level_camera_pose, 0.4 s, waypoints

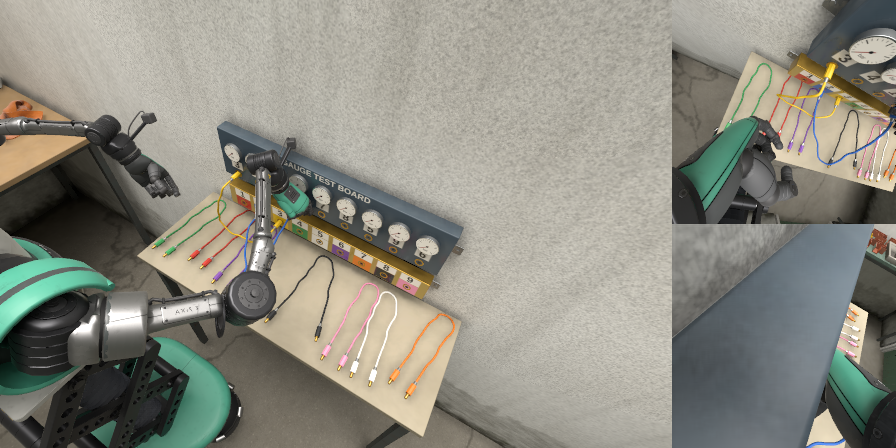R -61 754 669, -16 92 36, 87 31 -39, 0, tips 16 42 103, 18 66 106, 6 45 63, -10 44 55, -22 42 51. L -379 699 636, 64 46 -61, 1 -80 -60, 15, tips 17 -26 106, 17 -68 107, 7 -43 74, -10 -40 66, -21 -39 60. Base. Camera 967, 7 77 63, 100 -8 0
R485689417484592536587531461000t500500500i500500500m500500500r500500500l500500500 L405675409564546439501420440015t500500500i500500500m500500500r500500500l500500500 B500500500

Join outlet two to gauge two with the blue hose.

R485688417483592536587531461000t507523481i507465477r500500499 L405675409564547439501420440015m500499500
